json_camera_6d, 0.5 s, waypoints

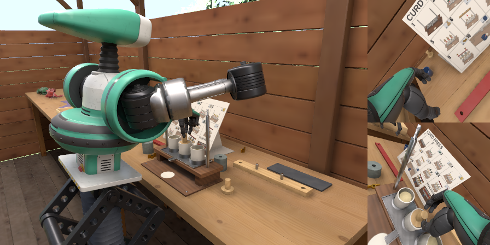R 10 45 1167, 1 95 31, 41 -29 87, 27, tips 15 25 124, 24 68 126, 6 66 125, -10 42 58, -22 41 52. L -216 -47 1668, -1 93 37, -91 14 -38, 69, tips 15 -5 125, 23 -89 125, 6 -89 126, -10 -40 66, -22 -39 59. Base. Camera 553, -3 -96 -28
{"right": {"position": [0.010, 0.045, 1.167], "rotation": [-0.914, -0.116, 0.389, 0.405, -0.292, 0.866], "gripper": 0.027, "thumb": [0.015, 0.025, 0.124], "index": [0.024, 0.068, 0.126], "middle": [0.006, 0.066, 0.125], "ring": [-0.010, 0.042, 0.058], "little": [-0.022, 0.041, 0.052]}, "left": {"position": [-0.216, -0.047, 1.668], "rotation": [0.409, 0.344, -0.845, -0.913, 0.144, -0.383], "gripper": 0.069, "thumb": [0.015, -0.005, 0.125], "index": [0.023, -0.089, 0.125], "middle": [0.006, -0.089, 0.126], "ring": [-0.010, -0.040, 0.066], "little": [-0.022, -0.039, 0.059]}, "base": [0.000, 0.000, 0.000]}

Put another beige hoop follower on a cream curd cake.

{"right": {"position": [0.097, -0.001, 1.121], "rotation": [-0.861, -0.147, 0.487, 0.508, -0.277, 0.815], "gripper": 0.031, "thumb": [0.015, 0.023, 0.124], "index": [0.024, 0.070, 0.126], "middle": [0.006, 0.070, 0.125], "ring": [-0.010, 0.041, 0.063], "little": [-0.022, 0.040, 0.058]}, "left": {"position": [-0.280, -0.048, 1.738], "rotation": [0.361, 0.423, -0.831, -0.932, 0.127, -0.340], "gripper": 0.069, "thumb": [0.015, -0.005, 0.125], "index": [0.023, -0.089, 0.125], "middle": [0.006, -0.089, 0.126], "ring": [-0.010, -0.040, 0.065], "little": [-0.021, -0.039, 0.059]}, "base": [0.000, 0.000, 0.000]}
